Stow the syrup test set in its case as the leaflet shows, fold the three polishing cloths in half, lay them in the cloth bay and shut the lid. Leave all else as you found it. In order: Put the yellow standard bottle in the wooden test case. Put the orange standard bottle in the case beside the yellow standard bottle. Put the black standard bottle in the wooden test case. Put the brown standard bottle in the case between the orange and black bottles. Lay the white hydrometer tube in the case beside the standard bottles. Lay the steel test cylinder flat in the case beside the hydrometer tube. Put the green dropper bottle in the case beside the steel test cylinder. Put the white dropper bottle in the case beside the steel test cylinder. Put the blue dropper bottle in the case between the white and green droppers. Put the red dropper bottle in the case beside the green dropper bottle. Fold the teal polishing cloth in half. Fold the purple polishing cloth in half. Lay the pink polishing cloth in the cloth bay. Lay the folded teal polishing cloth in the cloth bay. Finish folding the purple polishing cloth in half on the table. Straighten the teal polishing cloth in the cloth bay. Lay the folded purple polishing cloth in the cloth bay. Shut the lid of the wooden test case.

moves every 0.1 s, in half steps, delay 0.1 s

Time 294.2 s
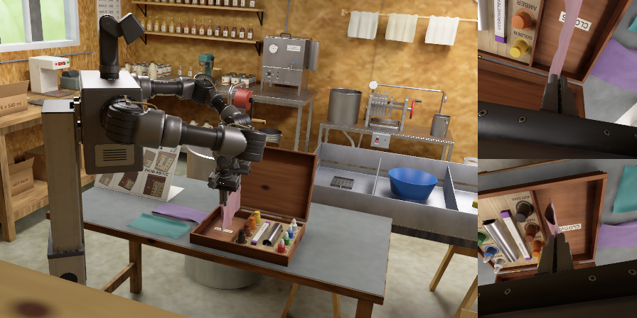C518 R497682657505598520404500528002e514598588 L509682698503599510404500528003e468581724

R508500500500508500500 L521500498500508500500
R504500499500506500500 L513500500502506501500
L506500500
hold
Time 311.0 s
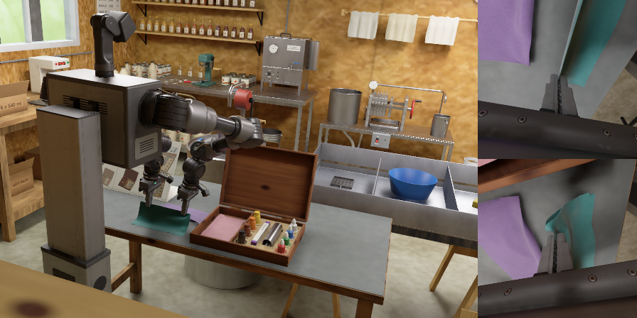C518 R454710688482598507464500407002e517610665 L413710703491600503465499406003e385612740

R505450501 L502450503e511456507
R508450505 L506450506e513450506
R510452508 L509454511e518440503
R514456512 L513456513500502500500e514444503
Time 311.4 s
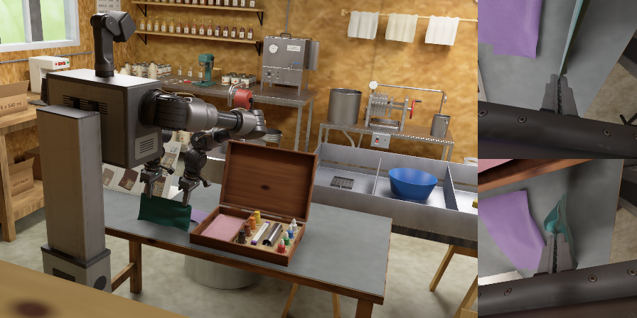C518 R455698688482598507464500407002e519602666 L415698704490599504465500406003e388601742

R521460515500502500500 L518458517e506452506
R523462519 L522460522500502500500
R524462520500502500500 L524462525
R525462522500502500500 L525464527501502502500
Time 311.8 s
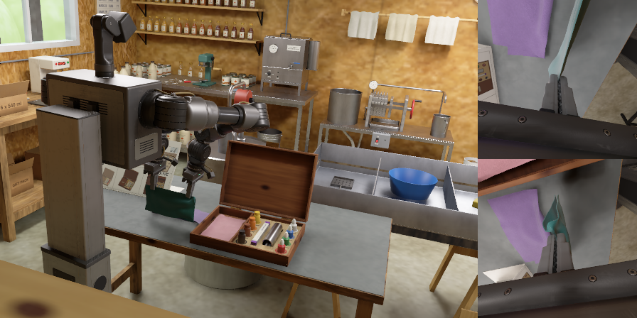C518 R459690692482598507464500407002e522595666 L419690707491600504464500407003e390591743

R524468520 L523468523
R520472518500502500500 L520472521500502500500
R514480512 L514480515
R510486508 L508486509
